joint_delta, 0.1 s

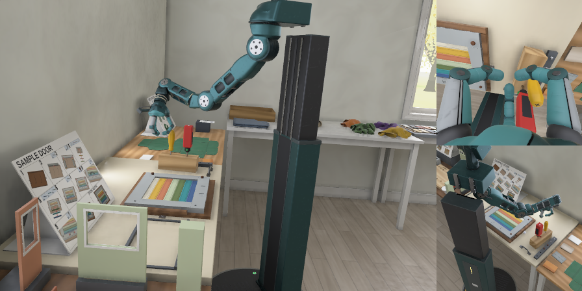R joints 52 39 66 46 -112 98, 428 -321 980, -3 12 -99, -68 -73 -6, 22, tips 0 -19 137, 17 10 137, -16 9 137. Torso joints 778. Base. Camera 731 1417 1379, -32 -92 -24, -95 31 7

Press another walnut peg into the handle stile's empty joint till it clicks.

R563569406505506520501t500500500i501501500m499500500 B500500500
